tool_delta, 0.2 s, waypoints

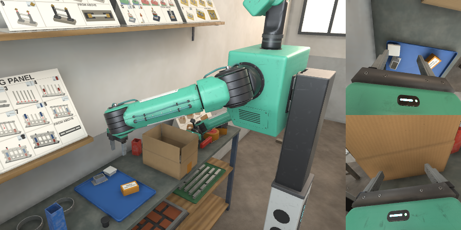R 70 754 1324, -59 22 -77, -79 0 61, 110. L -282 678 1130, 0 100 -1, 79 -1 -61, 77. Base. Camera 1619, 0 39 92, 100 -1 0

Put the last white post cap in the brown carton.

R500500500 L467474533501500498500 B500500500
